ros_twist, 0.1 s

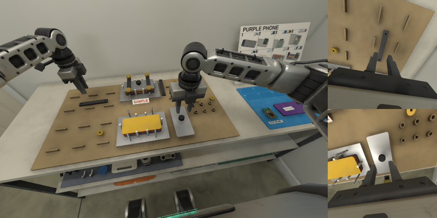R 408 -142 108, 0 0 -100, 1 -100 0, 36. L 600 271 109, 0 0 -100, 100 4 0, 27. Base. Head -10 50. Camera 116 -13 476, 63 -11 -77, -17 -99 0

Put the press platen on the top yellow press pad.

right_twist: {linear: {x: 0.011, y: 0.006, z: -0.061}, angular: {x: 0.00, y: 0.00, z: 0.00}}
right_gripper: {position: 0.036}
left_twist: {linear: {x: 0.000, y: 0.000, z: 0.000}, angular: {x: 0.00, y: 0.00, z: 0.00}}
left_gripper: {position: 0.027}
cmd_vel: {linear: {x: 0.000, y: 0.000}, angular: {z: 0.00}}
head: {pan: 0.00, tilt: 0.00}
